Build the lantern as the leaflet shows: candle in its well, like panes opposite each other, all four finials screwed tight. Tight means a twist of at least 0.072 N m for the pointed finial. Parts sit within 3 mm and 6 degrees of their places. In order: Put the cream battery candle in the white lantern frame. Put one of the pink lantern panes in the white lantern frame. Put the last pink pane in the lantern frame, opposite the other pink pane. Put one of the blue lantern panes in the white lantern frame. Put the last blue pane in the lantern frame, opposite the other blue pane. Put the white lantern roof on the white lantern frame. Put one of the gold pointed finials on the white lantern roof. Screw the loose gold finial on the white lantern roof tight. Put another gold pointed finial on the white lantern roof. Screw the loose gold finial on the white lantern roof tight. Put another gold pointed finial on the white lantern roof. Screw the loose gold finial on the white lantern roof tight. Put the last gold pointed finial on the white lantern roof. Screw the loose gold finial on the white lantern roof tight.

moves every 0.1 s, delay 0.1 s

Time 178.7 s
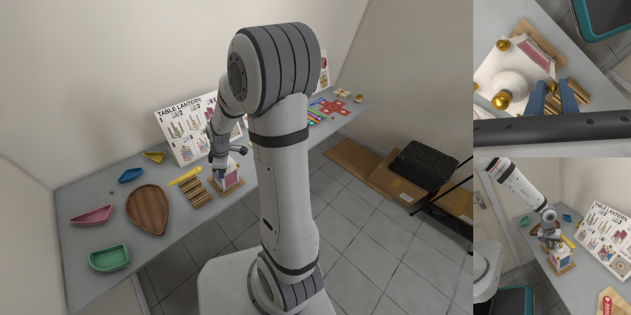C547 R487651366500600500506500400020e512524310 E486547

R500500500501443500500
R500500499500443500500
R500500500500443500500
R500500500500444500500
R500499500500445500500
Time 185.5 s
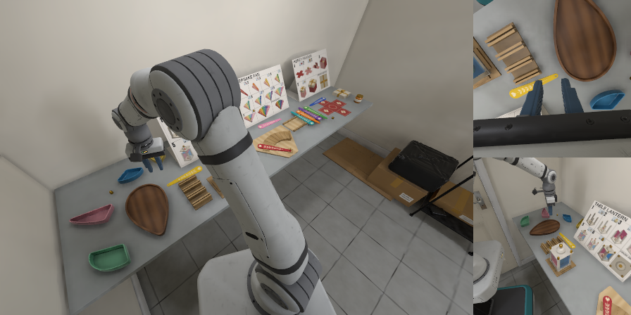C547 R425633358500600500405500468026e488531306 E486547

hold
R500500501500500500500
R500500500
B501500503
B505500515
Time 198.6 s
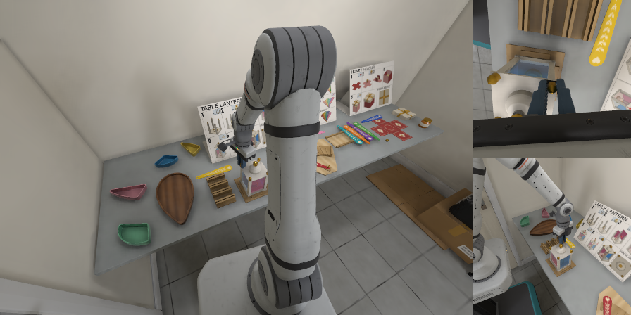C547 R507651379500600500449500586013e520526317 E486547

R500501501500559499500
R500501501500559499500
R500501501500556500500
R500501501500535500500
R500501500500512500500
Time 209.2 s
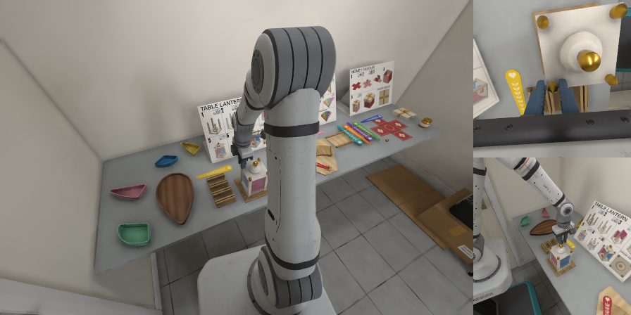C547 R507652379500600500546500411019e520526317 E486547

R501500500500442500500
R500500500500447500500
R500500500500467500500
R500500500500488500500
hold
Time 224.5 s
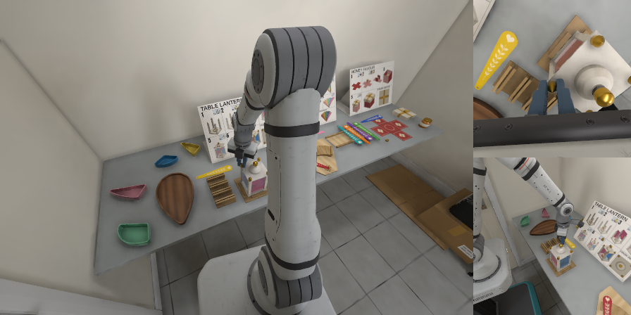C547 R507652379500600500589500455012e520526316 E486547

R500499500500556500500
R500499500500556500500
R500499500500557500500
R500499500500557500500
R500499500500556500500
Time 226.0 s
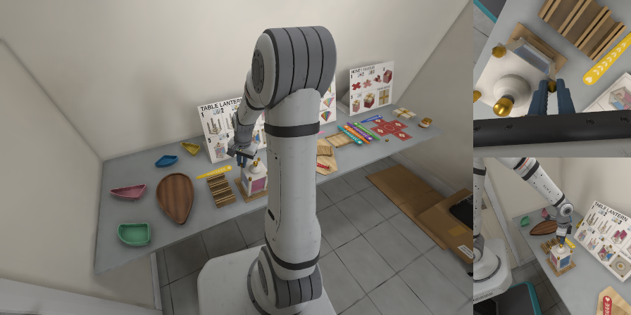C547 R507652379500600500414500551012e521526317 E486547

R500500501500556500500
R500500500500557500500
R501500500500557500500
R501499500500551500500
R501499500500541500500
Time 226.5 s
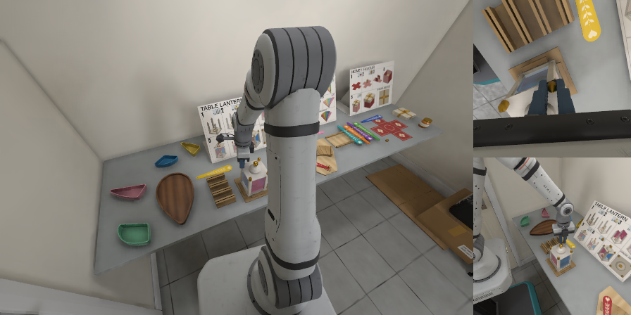C547 R507652379500600500503500600012e521526317 E486547

R501500500500527499500
R500500500500512499500
hold
R501499500
hold
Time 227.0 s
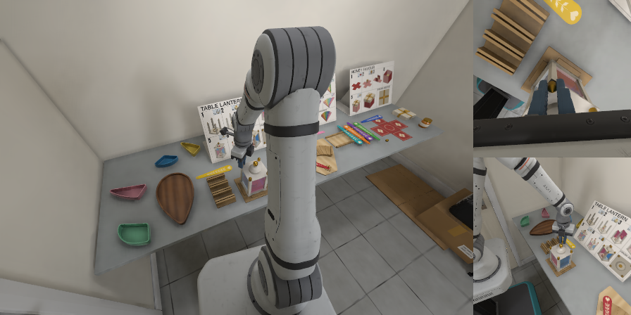C547 R507652379500600500544500590012e520526317 E486547

R501499500500500500514
hold
hold
hold
hold
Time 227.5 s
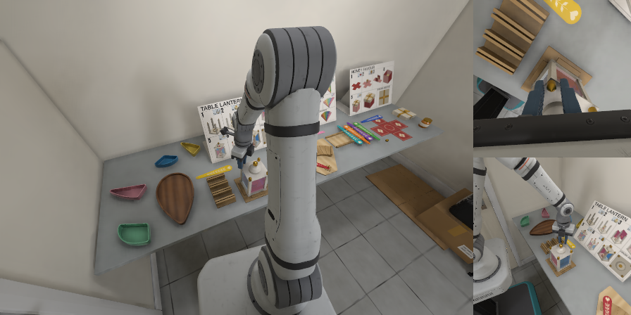C547 R507651379500600500544501590026e520526317 E486547

hold
R500493500
R500481500
R500468500500489500500
R500459500500472500500
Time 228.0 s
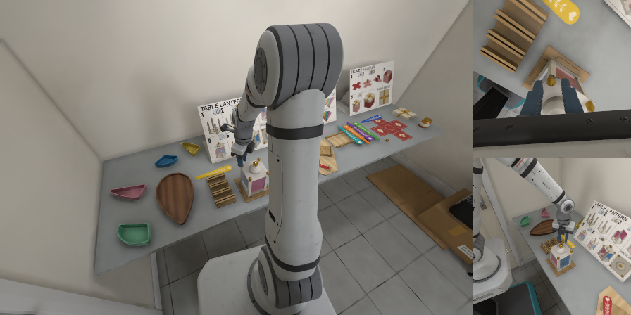C547 R508646379500600500542500591026e521525314 E486547

R500455498500461500500
R501454496500457500500
R504462491500459500500
R507474484500463500500
R509486481499470500500
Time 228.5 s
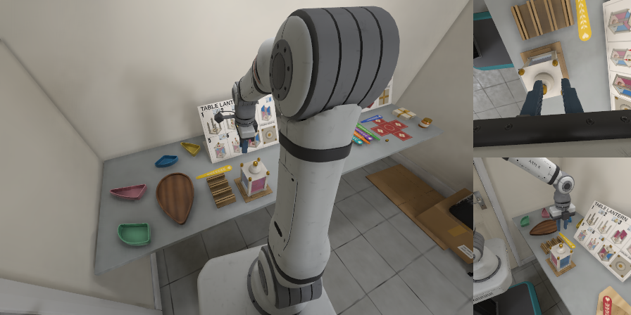C547 R509624376500600500471500596026e524519299 E486547

R508493483499479500500
R505498489500488500500
hold
hold
hold
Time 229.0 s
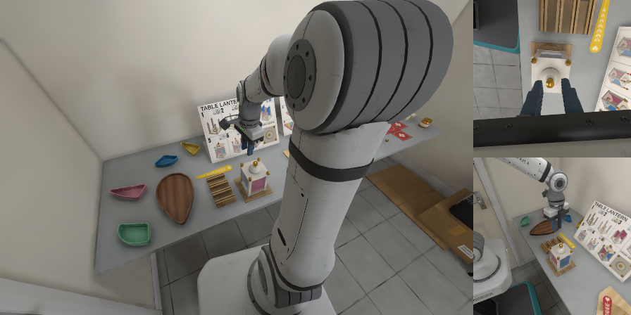C547 R511621370500600500446500584026e526517291 E486547

hold
hold
hold
hold
hold
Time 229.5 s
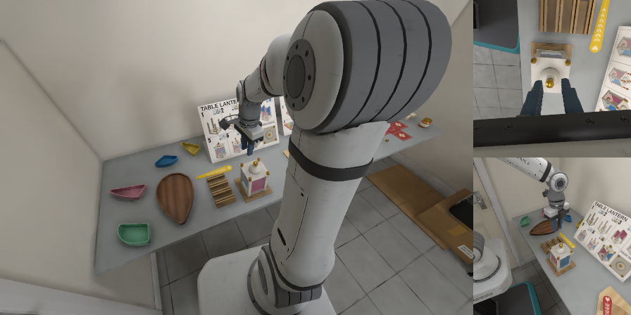C547 R511621370500600500446500584026e526517291 E486547

hold
hold
hold
hold
hold
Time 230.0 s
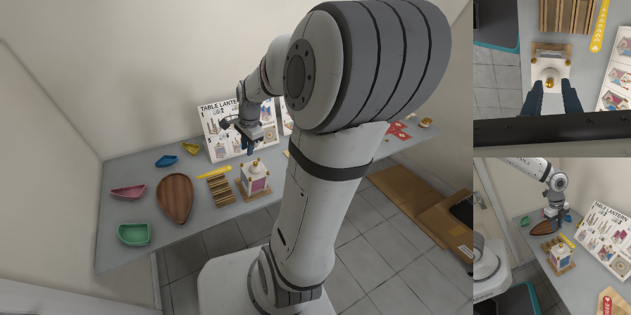C547 R511621370500600500446500584026e526517291 E486547

done
